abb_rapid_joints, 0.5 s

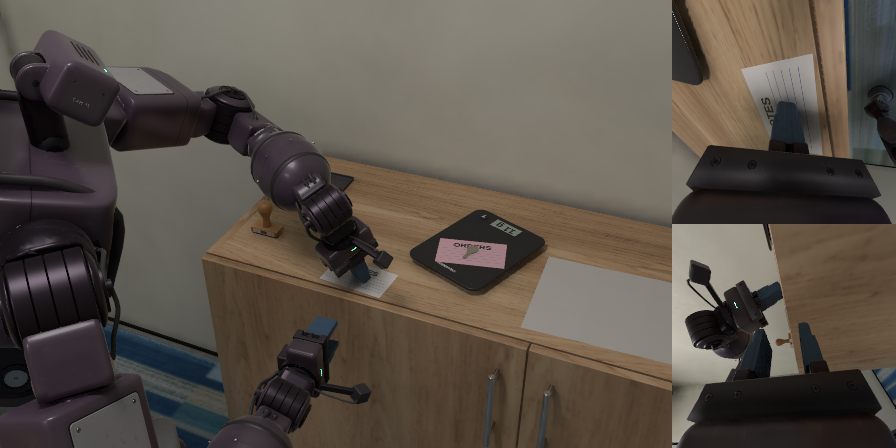R joints 16 31 -39 113 -139 2 -109, 508 -28 1, 64 77 -2, -1 -1 -100, 36. L joints 73 45 -71 108 -135 85 4, 616 98 15, 34 9 -93, -90 -24 -36, 0. Torso joints 177. Camera 232 -1045 940, 24 79 -56, 95 -32 -5
T_ROB_R: MoveAbsJ [16.5,31.4,-39.3,113.2,-138.8,2.5,-108.8], vmax, fine, tool0;
T_ROB_R: g_MoveTo 35.7;
T_ROB_L: MoveAbsJ [72.8,45.1,-71.1,107.8,-135.2,85.2,4.3], vmax, fine, tool0;
T_ROB_L: g_MoveTo 0.0;
Set_torso [177.1];

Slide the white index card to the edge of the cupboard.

T_ROB_R: MoveAbsJ [16.5,31.4,-39.2,113.3,-138.8,2.6,-108.8], vmax, fine, tool0;
T_ROB_L: MoveAbsJ [72.9,43.0,-71.6,108.0,-135.6,86.3,5.9], vmax, fine, tool0;
T_ROB_L: g_MoveTo 0.4;
